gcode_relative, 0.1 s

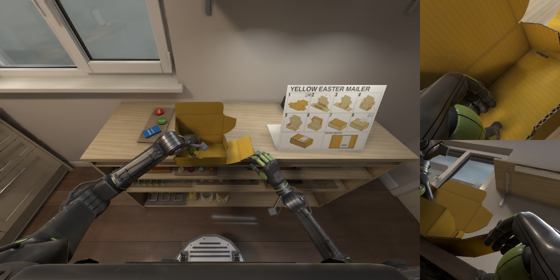R 443 -190 870, 77 58 -29, 22 18 96, 38, tips 15 20 124, 21 72 125, 4 73 125, -12 74 121, -27 76 109. L 496 69 866, 2 -10 -99, -98 19 -4, 23, tips 16 -32 122, 21 -69 125, 4 -69 124, -12 -70 121, -27 -73 109. Base. Head 0 49. Camera 98 -1 1407, 66 0 -75, 0 -100 0

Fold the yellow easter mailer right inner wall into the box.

T1 G91 G1 X2.1 Y4.8 Z9.0 A-0.9 B0.7 C1.9 S38.8
T2 G91 G1 X0.0 Y0.0 Z0.0 A0.0 B0.0 C0.0 S30.4
